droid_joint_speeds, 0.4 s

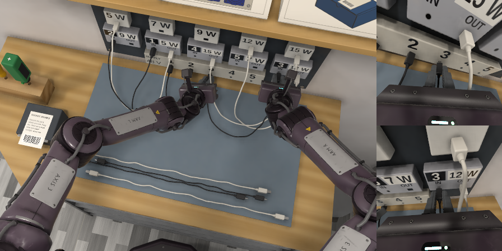R joints 87 36 -122 76 -12 -29 -58, 735 -226 183, 82 1 -58, 0 -100 0, 13. L joints 69 2 -120 45 -5 -26 -39, 735 -15 94, 81 -20 -55, 0 -94 34, 13. Torso joints 838. Base. Camera 149 -69 1202, 35 7 -93, 21 -98 0

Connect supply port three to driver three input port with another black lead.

[-0.05, -0.11, 0.03, -0.22, -0.02, 0.11, 0.00, 1.00, -0.08, -0.16, 0.02, -0.38, -0.02, 0.20, -0.02, 1.00, 0.000, 0.000, 0.000, 0.000]
